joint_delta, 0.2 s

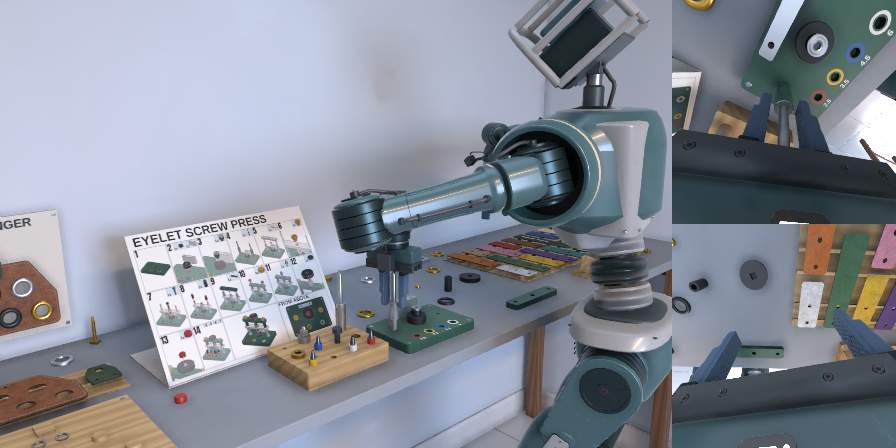R joints 88 80 -84 124 -89 94 -136, 351 -339 193, -1 -1 -100, 0 -100 1, 110. L joints 73 49 -89 121 -105 86 165, 368 172 87, 0 1 -100, -100 -4 0, 30. Torso joints 431. Base. Camera -272 1241 540, 58 -78 -22, -81 -59 -3

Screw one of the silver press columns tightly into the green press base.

L500500500500500500501472 B500500500
